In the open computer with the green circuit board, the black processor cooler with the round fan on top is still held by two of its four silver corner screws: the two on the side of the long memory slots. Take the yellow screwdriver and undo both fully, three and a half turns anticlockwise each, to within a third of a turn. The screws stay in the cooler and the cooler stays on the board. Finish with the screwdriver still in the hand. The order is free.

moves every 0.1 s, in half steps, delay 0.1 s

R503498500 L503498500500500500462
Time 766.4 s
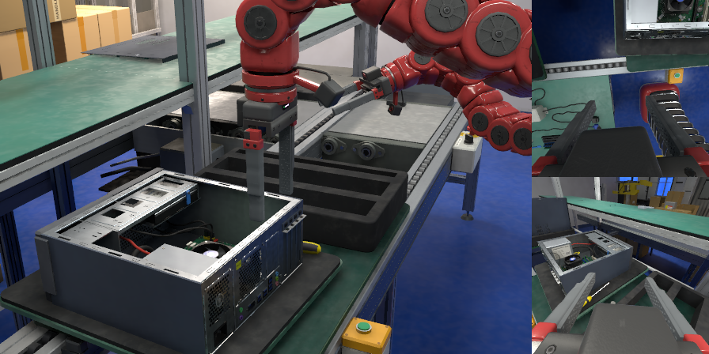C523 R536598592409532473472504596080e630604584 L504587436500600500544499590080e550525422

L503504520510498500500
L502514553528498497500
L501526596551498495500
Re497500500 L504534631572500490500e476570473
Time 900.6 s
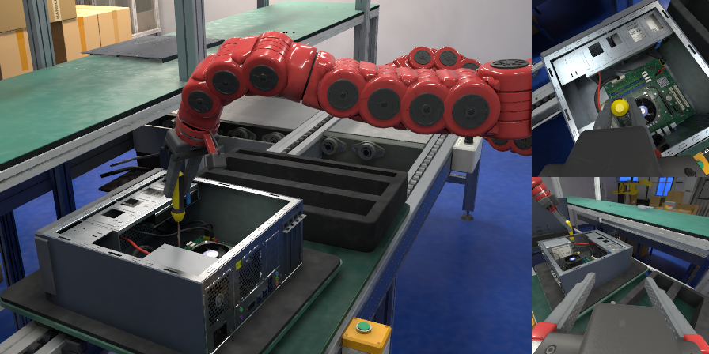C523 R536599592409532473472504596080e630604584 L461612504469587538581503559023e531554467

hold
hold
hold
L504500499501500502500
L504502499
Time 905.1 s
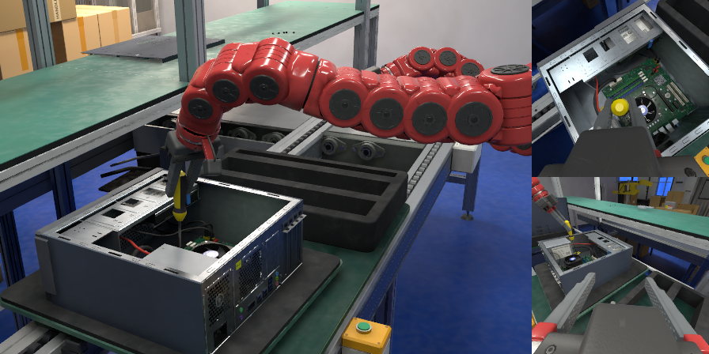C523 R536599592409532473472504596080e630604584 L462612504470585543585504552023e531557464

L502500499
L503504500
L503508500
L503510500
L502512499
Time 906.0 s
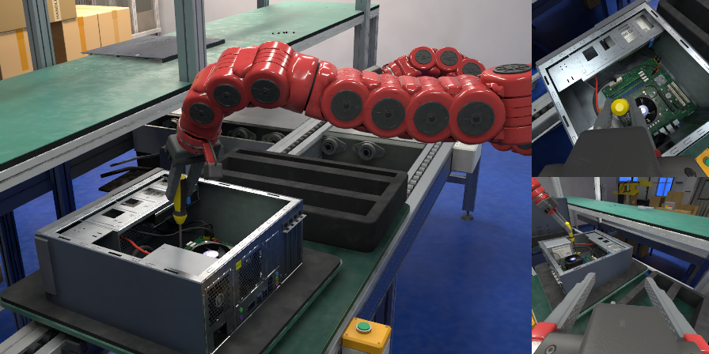C523 R537598592409532473472504596080e630604584 L462613504469585542584504555023e532559465

L487514502500432490500
L488514501500420493500
L490516500500414493500
L492514499502412496500
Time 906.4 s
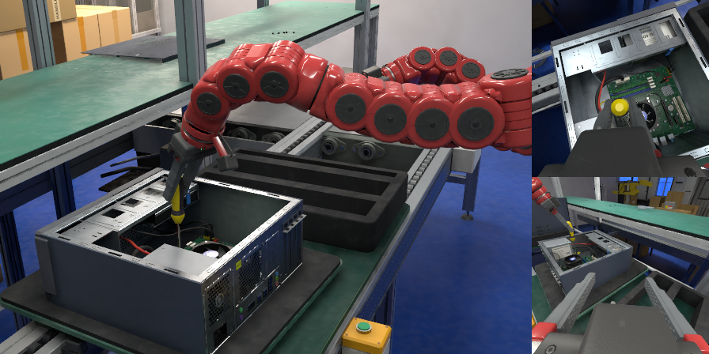C523 R537598592409532473472504596080e630604584 L460613504460587529559501580023e535562474

L496514498503410498500
L501514494503410500500
L505514494504412502500
L510514493505412504500
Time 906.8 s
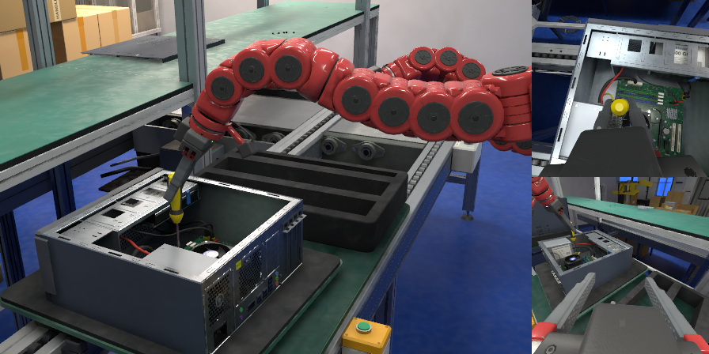C523 R537598592409532473472504596080e630604584 L459613504451587507515500599023e540561487

L513516491506414505500
L514514492506426505500
L514514492508440504500
L512508493507462502500
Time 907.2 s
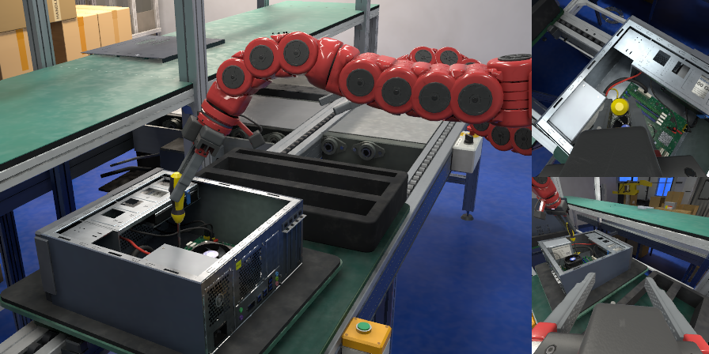C523 R537598592409532473472504596080e630604584 L460613503448585487471497596023e543557498

L509502496504480502500
L505494496
L503488498501500502500
L499486498500520500500
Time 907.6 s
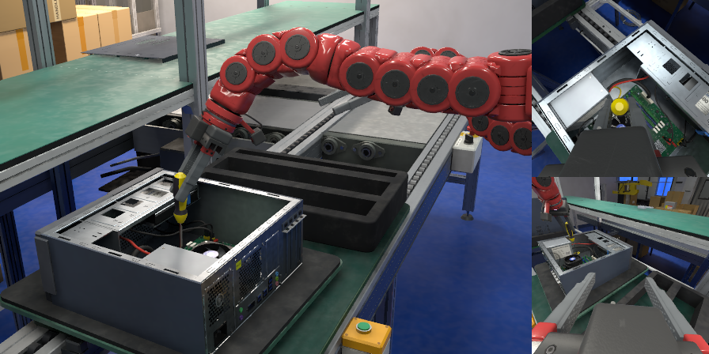C523 R536599592409532473472504596080e630604584 L461613503449584482460496591023e544557500

L496486501498542497500
L488490501495576494500
L486498505494602492500
L488498507495622494500
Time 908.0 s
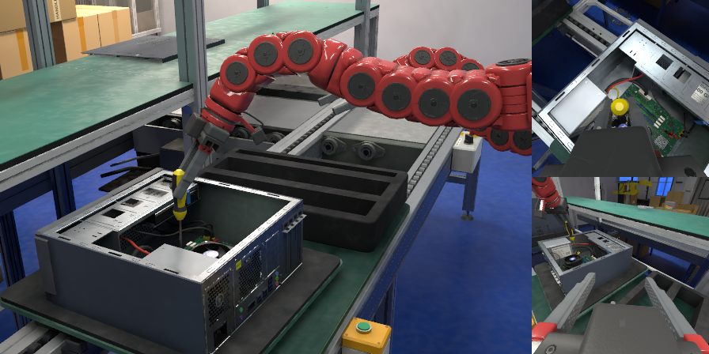C523 R537599592409532473472504596080e630604584 L460612503448585493483498599023e542562491

L495500506496630498500
L507496502498634504500
L517496503501630509500
L522494499503614510500
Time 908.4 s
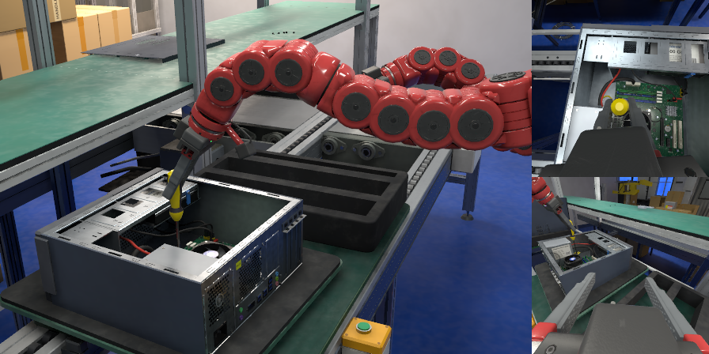C523 R536599592409532473472504596080e630604584 L459612504456586525551501586023e536564473

L520494497503590510500
L515494497502558506500
hold
hold
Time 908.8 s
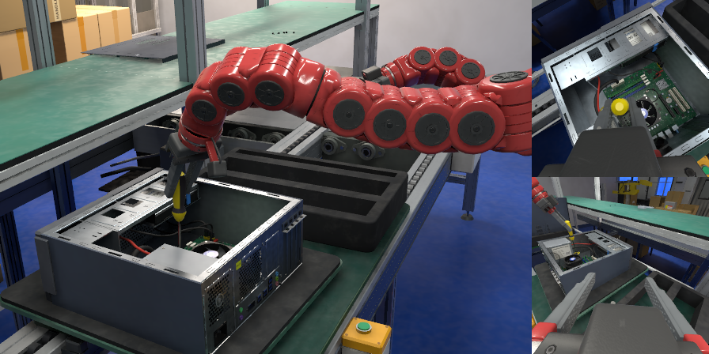C523 R536599592409532473472504596080e630604584 L462612504469584545585503553023e531559463

L504498499
hold
hold
hold
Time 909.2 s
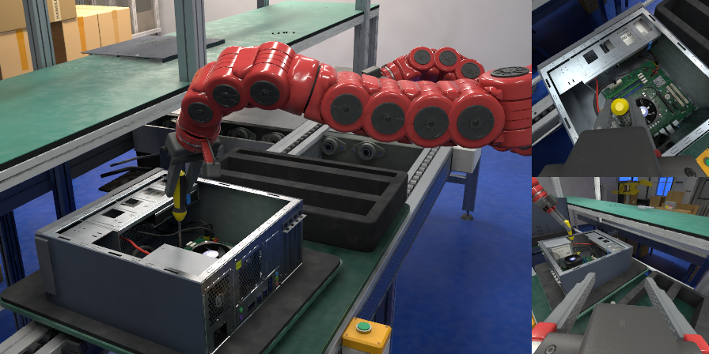C523 R536599592409532473472504596080e630604584 L462612504470584545586503551023e531559462

L503498500501500502500
L503500500
L503502500502500503500
L500504500
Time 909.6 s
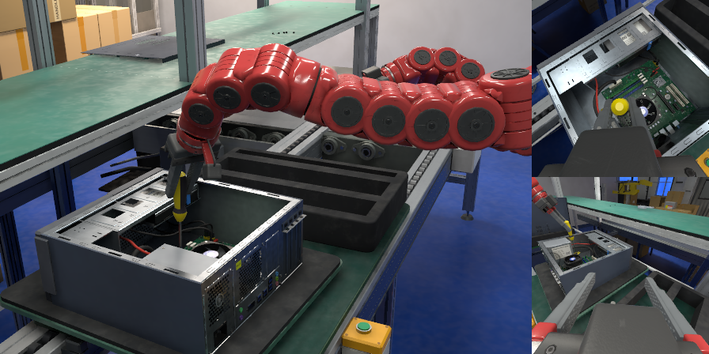C523 R536599592409532473472504596080e630604584 L462612504469584546586504551023e532560462

L500506500
L500506500
L502510499
L502514499500498500500
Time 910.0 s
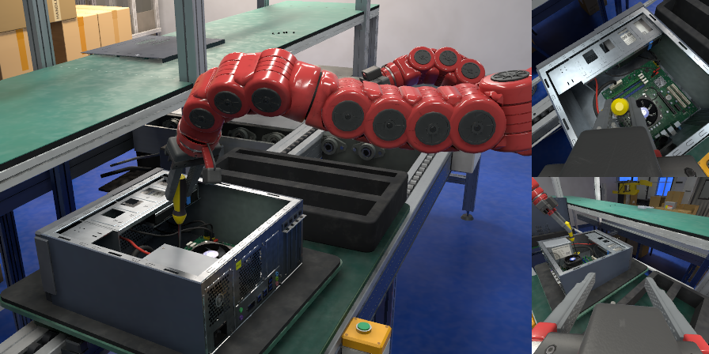C523 R537598592409532473472504596080e630604584 L462613504469583546586504551023e532561462

L498514501500486497500
L494514502501472494500
L490516503501450492500
L486514501500432490500
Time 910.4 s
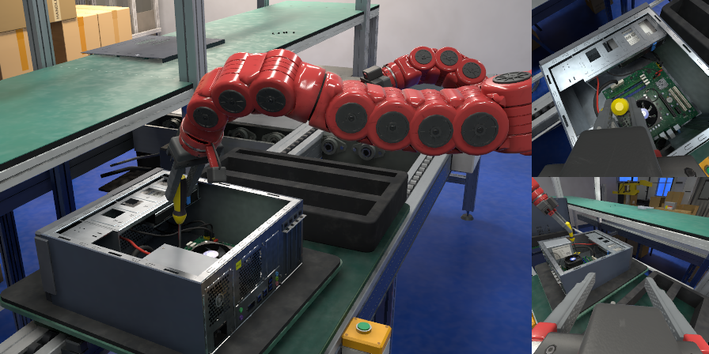C523 R537598592409532473472504596080e630604584 L461613504465583542579503561023e533563465

L486514501501418492500
L490514500501412492500
L490514497501410494500
L495514496502410496500
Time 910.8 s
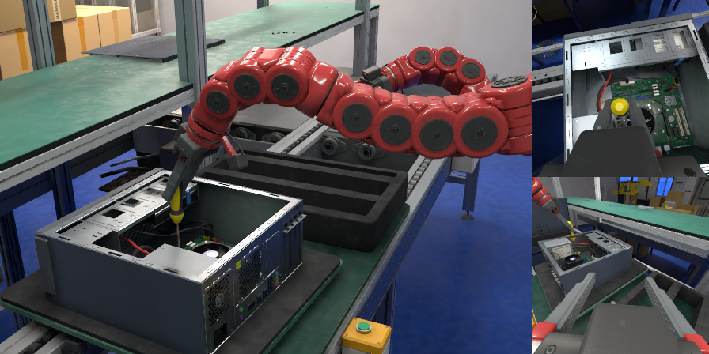C523 R537598592409532473472504596080e630604584 L459613505453585523545500589023e538566476

L501514494503410500500
L505514494504410502500
L511514492506410505500
L515514489508412507500
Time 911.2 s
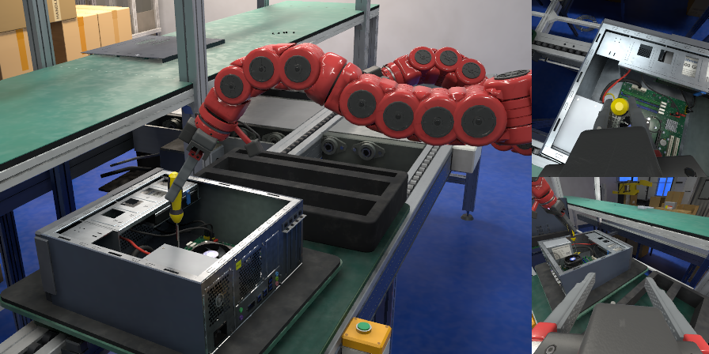C523 R537598592409532473472504596080e630604584 L459613504446584499498500600023e543564490

L515514489509424506500
L512514493508440504500
L511508495506462501500
L508502497503480500500
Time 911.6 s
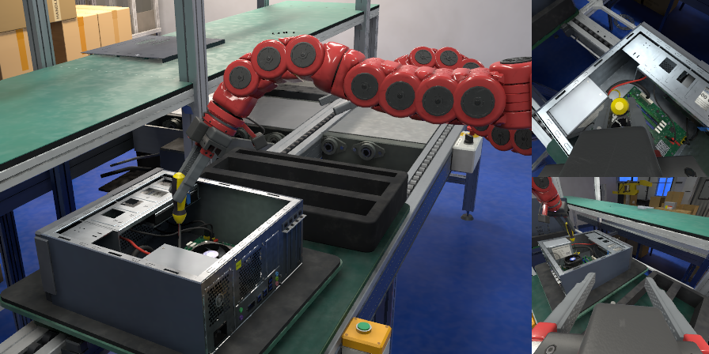C523 R537598592409532473472504596080e630604584 L461613503445582481462496592023e545560500

L505494496503492500500
L503488498501500502500
L500488500500518500500
L497488500496542498500
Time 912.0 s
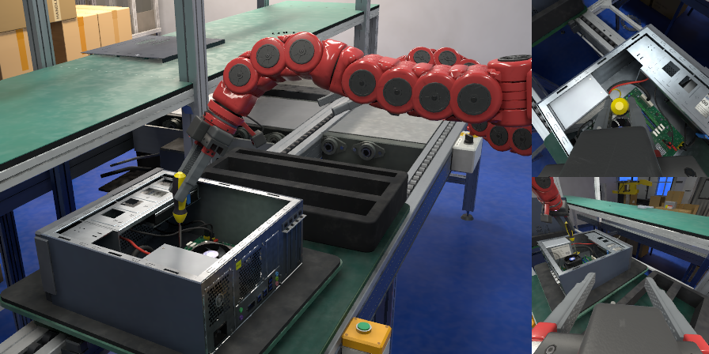C523 R536599592409532473472504596080e630604584 L461613503446582481461495592023e546560500

L491494504494574495500
L485494506494600492500
L488500504495618494500
L494498505498628497500
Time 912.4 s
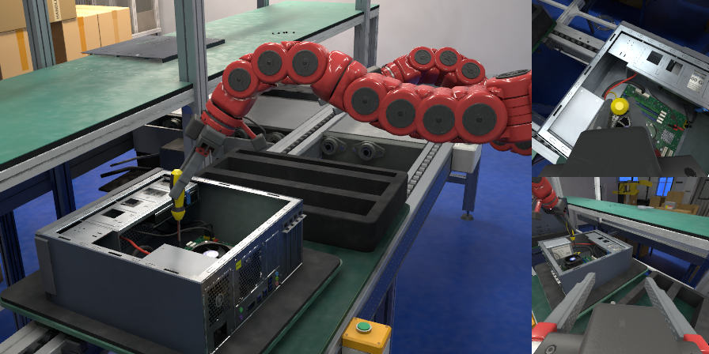C523 R537599592409532473472504596080e630604584 L459612504446584503506500600023e543566487

L505496504500630503500
L516496501500628507500
L522496499503610510500
L520494497503588510500
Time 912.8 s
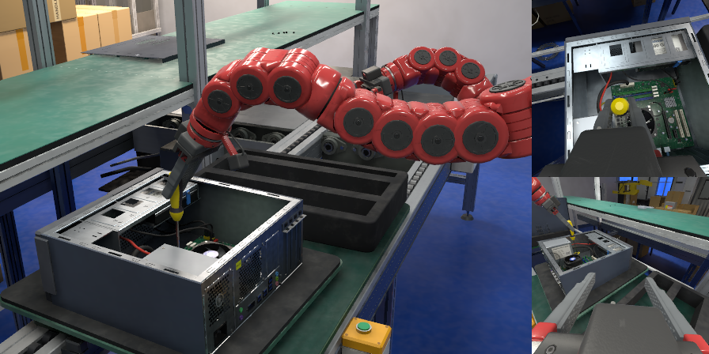C523 R536599592409532473472504596080e630604584 L460613505458583537568501573023e536567468

L515492497503556508500
hold
hold
hold
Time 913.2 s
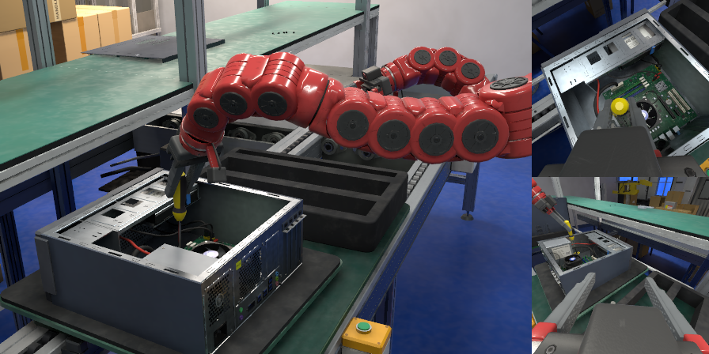C523 R536599592409532473472504596080e630604584 L462612504466581547584503555023e533564462

hold
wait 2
L502502499
L502506499
L502510499
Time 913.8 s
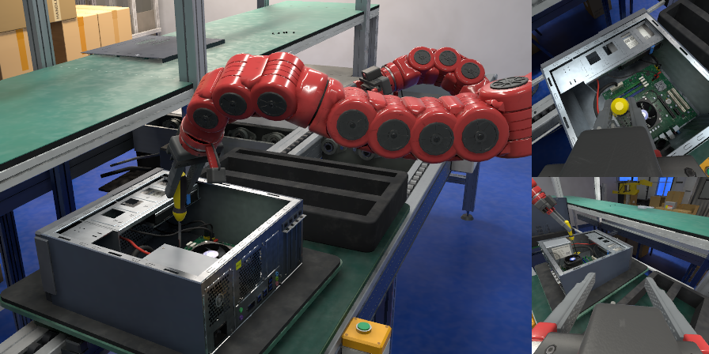C523 R536599592409532473472504596080e630604584 L462612504466581547584503555023e533564462

L502512499
L502512499
L500514500500498500500
L497516500499488498500
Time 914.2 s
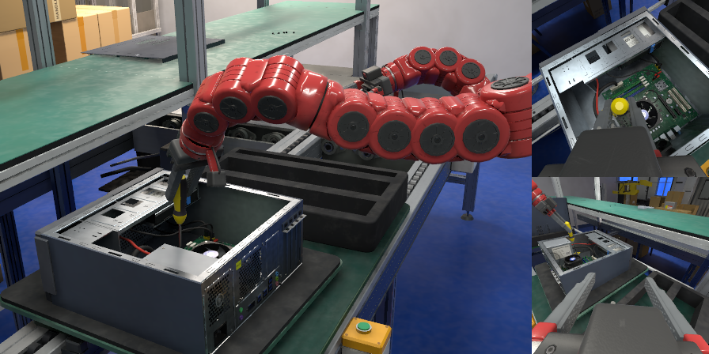C523 R537598592409532473472504596080e630604584 L462613504466581548584503555023e533565462

L493514500499472496500
L488516501500452493500
L486516501499434491500
L486516501500424490500
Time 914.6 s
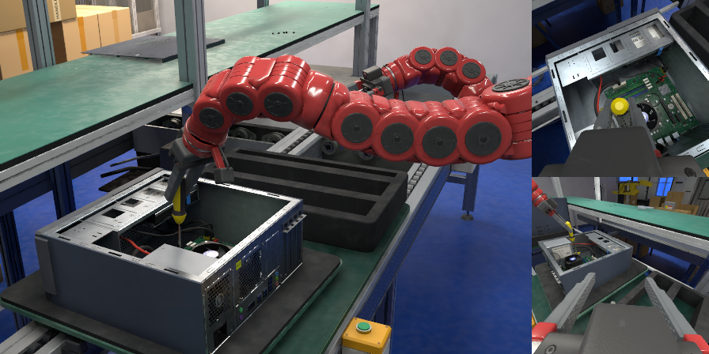C523 R537598592409532473472504596080e630604584 L460613505459582539571502570023e536567467

L487516499500418493500
L490516497501416494500
L494516495503416498500
L498516494503416500500
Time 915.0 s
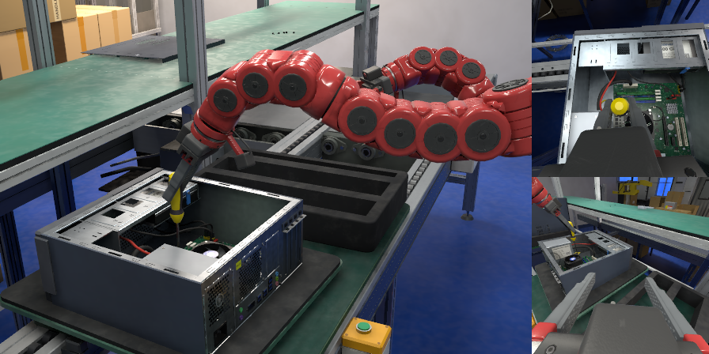C523 R537598592409532473472504596080e630604584 L459613504449584518534500594023e540568479

L504516492504416502500
L509516491504416505500
L513516491506418505500
L513516491506428505500
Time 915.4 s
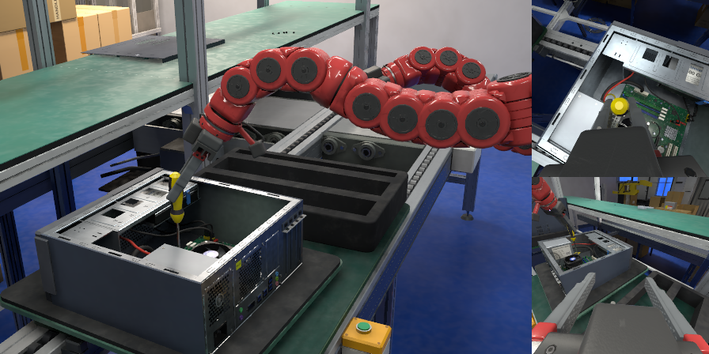C523 R537598592409532473472504596080e630604584 L459613503443582494489499599023e545566492

L513514491508444504500
L510510493505464504500
L506504495
L505496496501492502500
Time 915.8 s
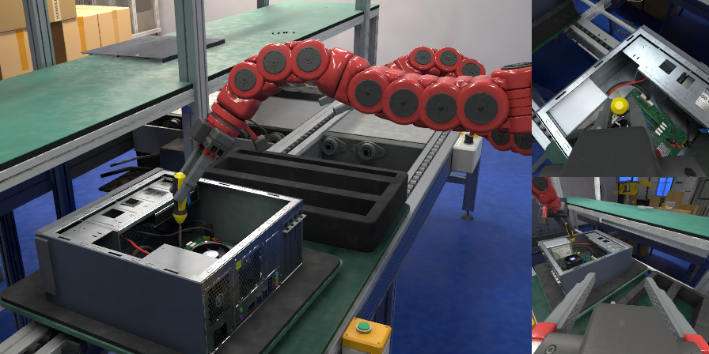C523 R537599592409532473472504596080e630604584 L461613503443580482465496593023e547564499

L502488496501500502500
L498480501498520501500
L492474503497542500500
L494470509496572501500
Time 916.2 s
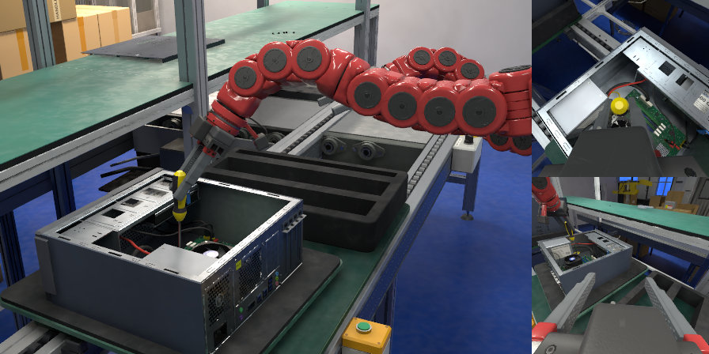C523 R536599592409532473472504596080e630604584 L460612503442580486472496596023e547566497

L498466514496592501500
L506468518496606501500
L511468522497608502500
L515474517497592502500
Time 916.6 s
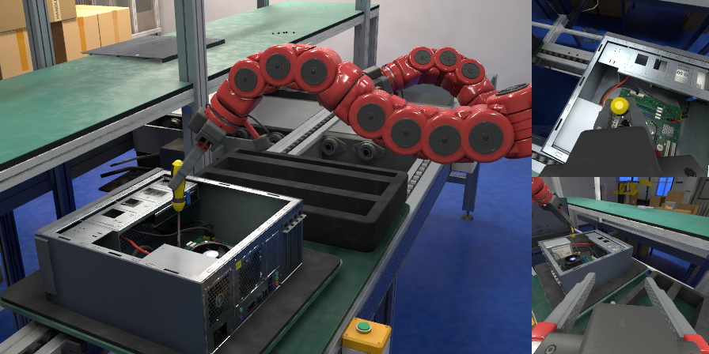C523 R536599592409532473472504596080e630604584 L460607506441580514523499597023e544571481

L517480513498570501500
L521488502497542500500
L525494494496520495500
L526498491493506490500
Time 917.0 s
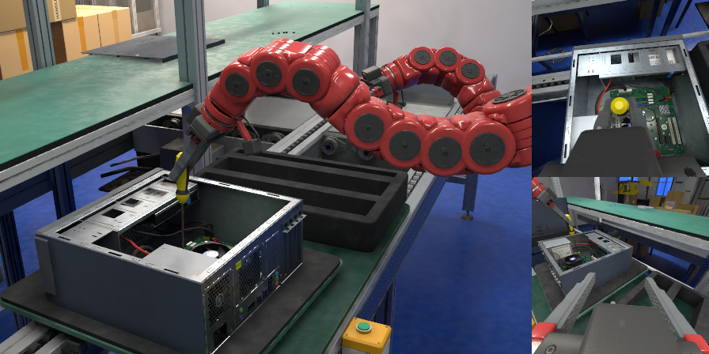C523 R536599592409532473472504596080e630604584 L463605507448580530551501586023e542570472

L520500490491500487500
L516500491489500481500
L510498493487500479500
L506498495489500478500
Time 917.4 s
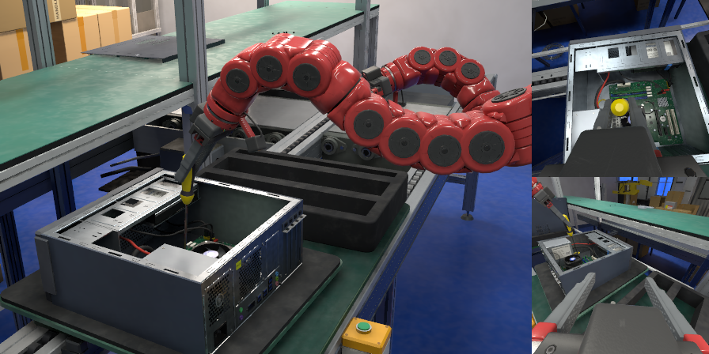C523 R536599592409532473472504596080e630604584 L465605506453584527552501585023e541567474

L508496497489498481500
L506496498492500486500
hold
L498496501
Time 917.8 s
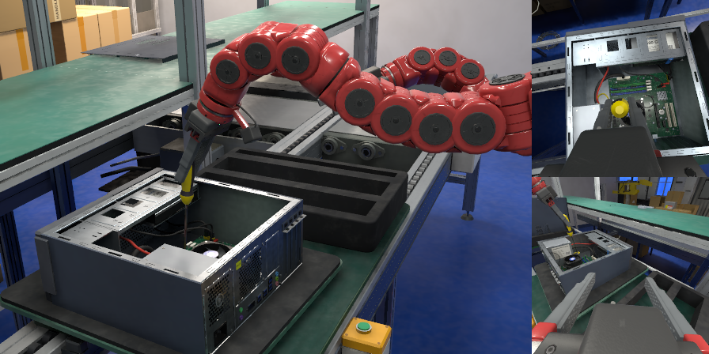C523 R536599592409532473472504596080e630604584 L465605506459588523552502585023e539561477

L490496503
L482502499499498496500
L480510493499496498500
L482518486
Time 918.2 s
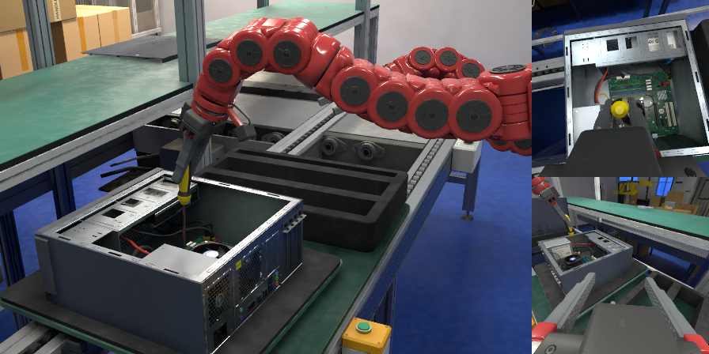C523 R537599592409532473472504596080e630604584 L463606506461589523552501586023e536556478

L489524481
L494524485500498500500
L498520487500498500500
L501512492
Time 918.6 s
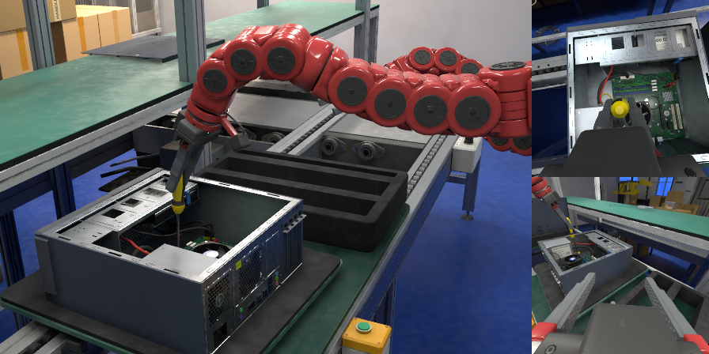C523 R536599592409532473472504596080e630604584 L461610504461589522551501586023e536557478

hold
L503500498
hold
hold
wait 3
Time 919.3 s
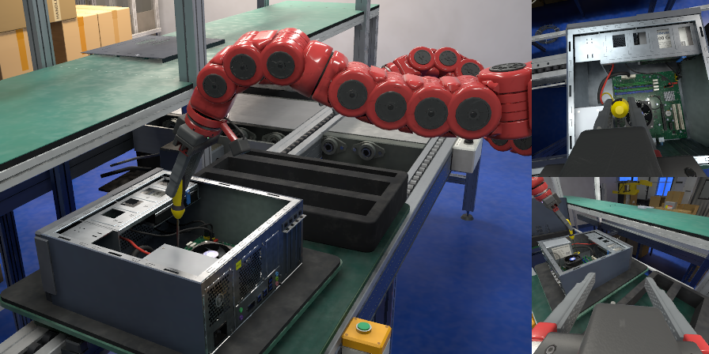C523 R536599592409532473472504596080e630604584 L461611503461589522550501586023e536558477

L502496496
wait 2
L503502500499516498500
L501506502496532495500
L504506502495546496500
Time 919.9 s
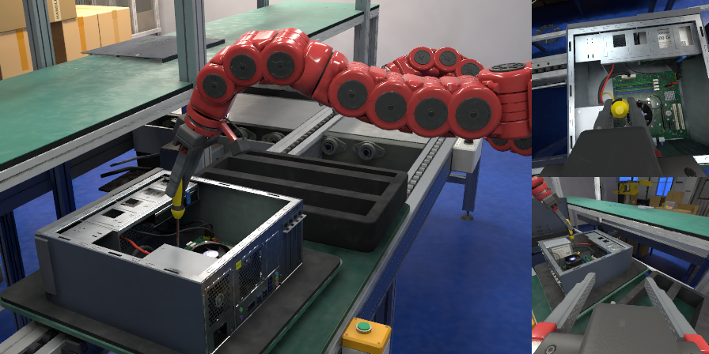C523 R536599592409532473472504596080e630604584 L461611503462590523553501585023e535556476

L504500499496550501500
L507496500498538504500
L508496497
hold
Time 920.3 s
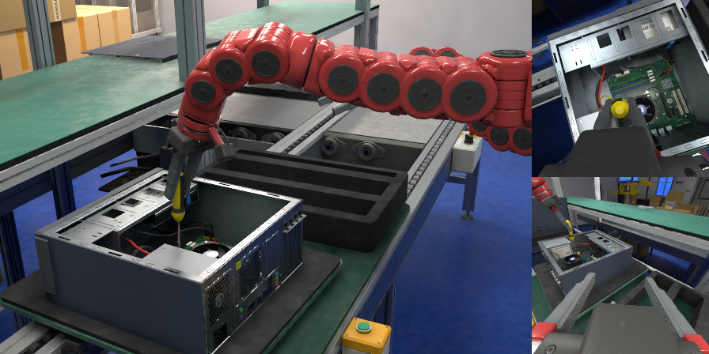C523 R536599592409532473472504596080e631604584 L461613504469591529572503569023e532551473

L503496498
L504502499
L504506499
L503508500
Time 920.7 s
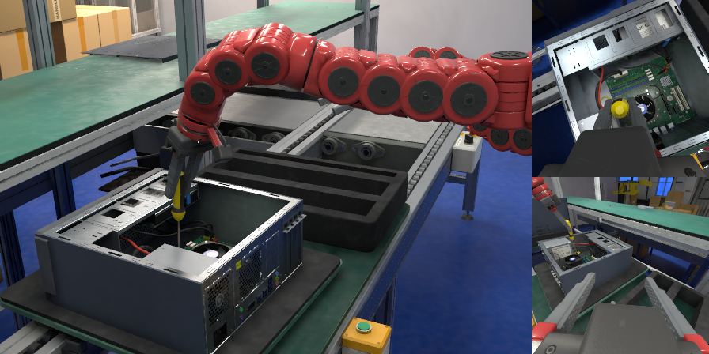C523 R536599592409532473472504596080e630604584 L461613504469590529573503568023e532552472

L502510499
L502512499
L502514499500498500500
L499514498500488500500
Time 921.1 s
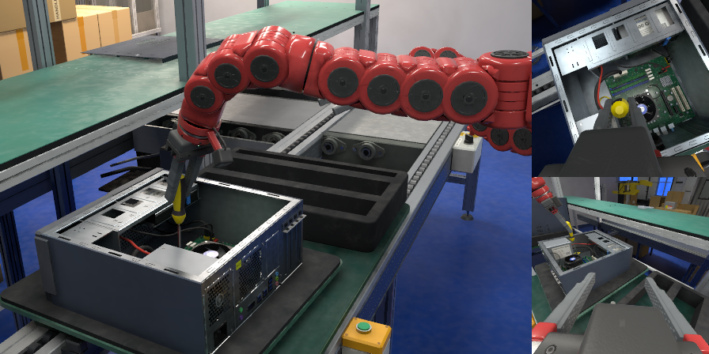C523 R537598592409532473472504596080e630604584 L461614504469590530573503568023e531551472

L497514500500476497500
L494514499502456496500
L494514499502440496500
L494514499502430496500
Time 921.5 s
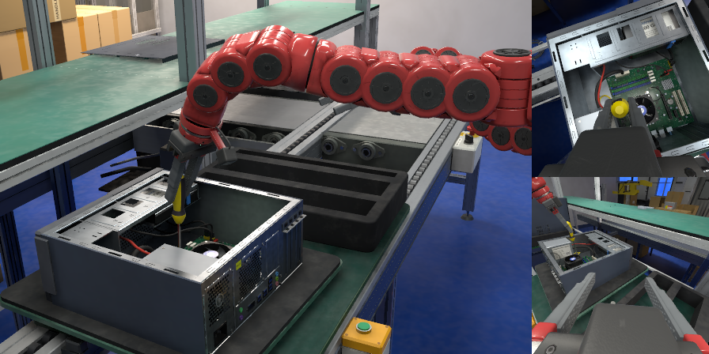C523 R537598592409532473472504596080e630604584 L461614504466591526563502578023e533552476

L496514498502426496500
L498514497503424498500
L499514496504424499500
L504514495504424499500
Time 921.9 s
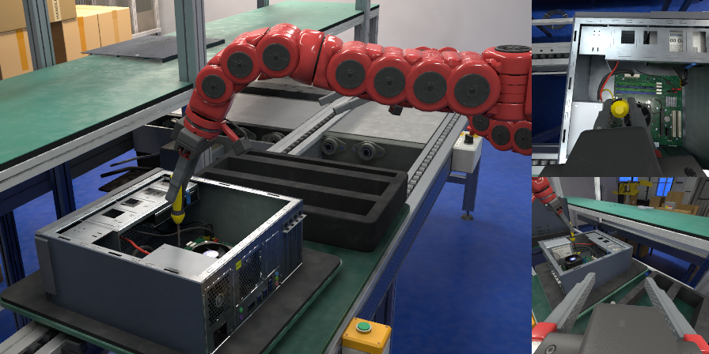C523 R537598592409532473472504596080e630604584 L460614503460591511528500596023e536551486

L505514494506426501500
L507514492504436502500
L507514492506450501500
L505508494504468502500
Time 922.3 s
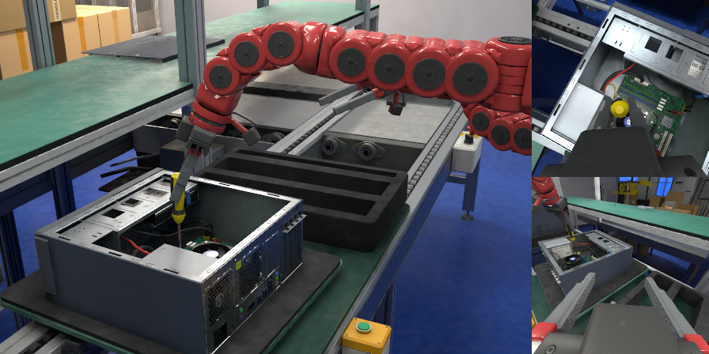C523 R537599592409532473472504596080e630604584 L461614503457590497490499599023e538549492

L504502495
L505494496502492503500
L503488498501500504500
L500486500500520503500
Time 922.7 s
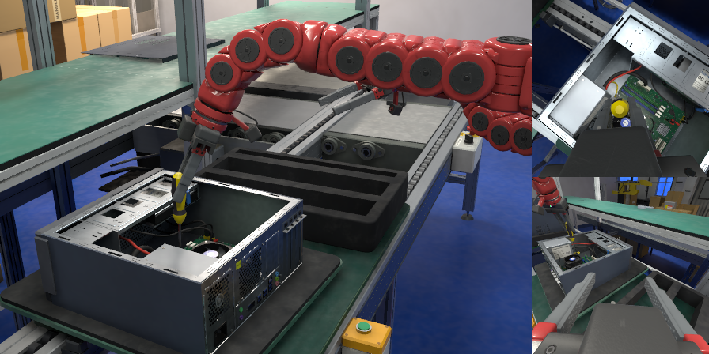C523 R536599592409532473472504596080e630604584 L461614503457590494479497598023e539550493

L494486502497544500500
L494492502495576496500
L494496502495602496500
L500498503496620501500
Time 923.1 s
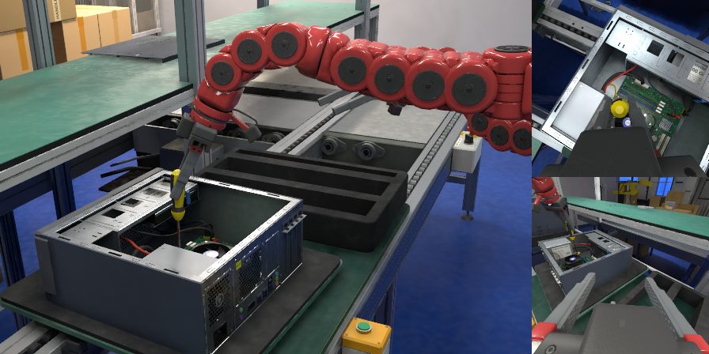C523 R537599592409532473472504596080e630604584 L460612503457590502505499600023e537552487

L506498501498626504500
L513498501499612506500
L512494496500590507500
L512492499501556504500
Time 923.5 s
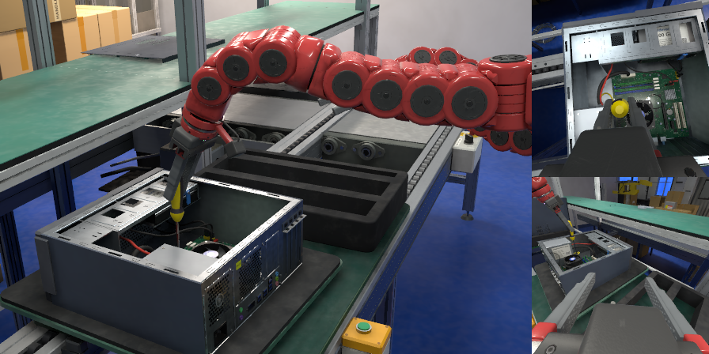C523 R536599592409532473472504596080e630604584 L460613504466590526564502577023e532553473

hold
L507498500500510500500
hold
hold
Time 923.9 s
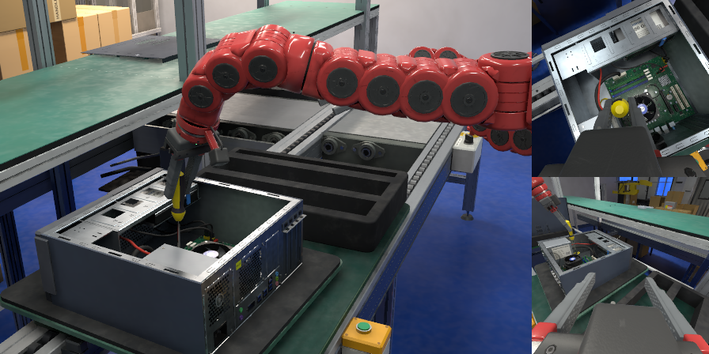C523 R536599592409532473472504596080e630604584 L461612504470590532577503564023e531551470

L503496498
L503498498
L503502498
L504506499
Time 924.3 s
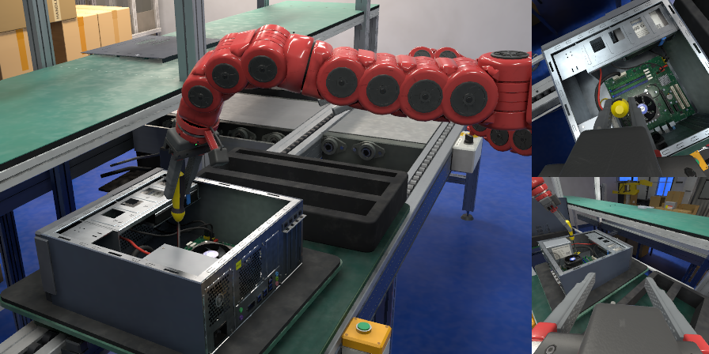C523 R536599592409532473472504596080e630604584 L461613504470590532577503564023e531551470

L503508500
L503510500
L503512500
L502514499500494500500
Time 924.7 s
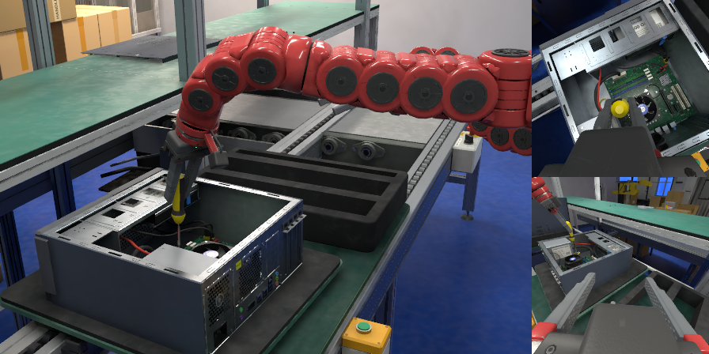C523 R537598592409532473472504596080e630604584 L461614504470590532577503564023e531550470

L499514498500482497500
L496514498500462497500e513528528
Re498500501 L493514500501442494500e518530541
L494514499501426494500e524532557
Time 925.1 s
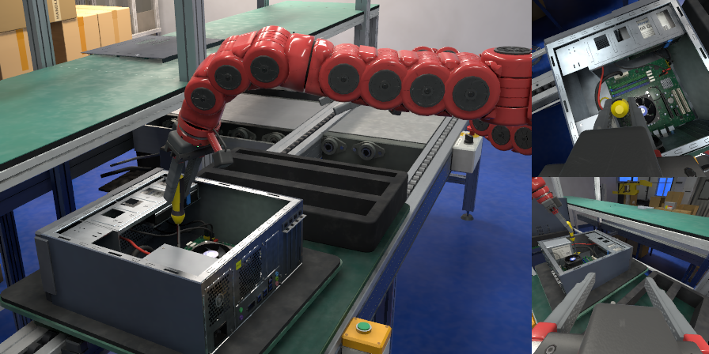C523 R537598592409532473472504596080e630603584 L460614504466590527566502575023e532552474

L496514498502418496500
L498514497503416498500
L499514496504416499500
L501514494506416501500
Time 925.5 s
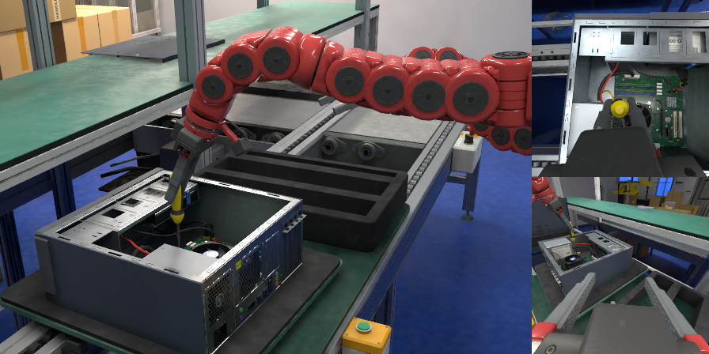C523 R537598592409532473472504596080e630604584 L460614504459590511528500596023e536554484

L506514491506416501500
L509514491504422502500
L510514493504434502500
L510510493504454502500
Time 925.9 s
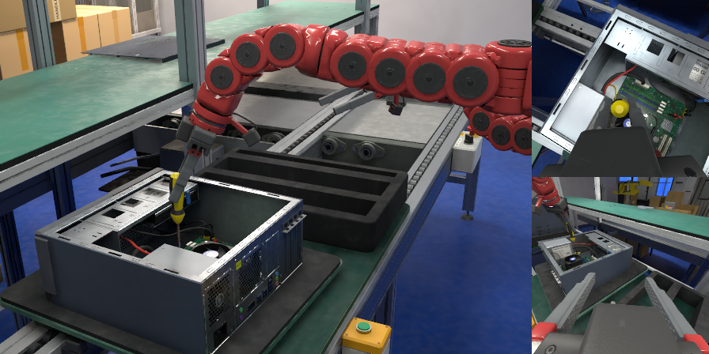C523 R537598592409532473472504596080e630604584 L460614503455589494485499599023e538549492

L507506492504472502500
L505498494
L505490496502494503500
L502486499500510503500
